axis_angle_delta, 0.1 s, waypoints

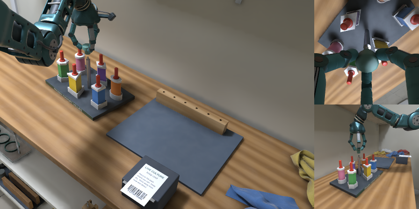R 595 257 206, 0 0 -100, -99 -14 0, 32, tips 0 -24 152, 22 12 151, -21 12 152. Base. Camera -79 -485 711, 68 41 -61, 58 -81 10

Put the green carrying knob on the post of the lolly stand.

position: 0.0 -0.1 -0.8; rotation: -0.29 0.24 -0.93 0.4; gripper: 1.8; thumb: 0.0 0.6 -0.2; index: -0.8 -0.6 -0.3; middle: 0.8 -0.5 -0.3
base: 0.0 0.0 0.0
